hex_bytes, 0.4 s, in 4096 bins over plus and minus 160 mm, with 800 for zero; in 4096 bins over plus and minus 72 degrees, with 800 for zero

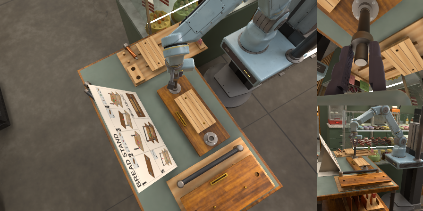R 29 679 366, 0 100 0, -100 0 -6, 24. Base. Camera 853, -5 95 32, 100 5 0

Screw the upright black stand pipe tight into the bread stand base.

8777C98038067FB263A9A800800800
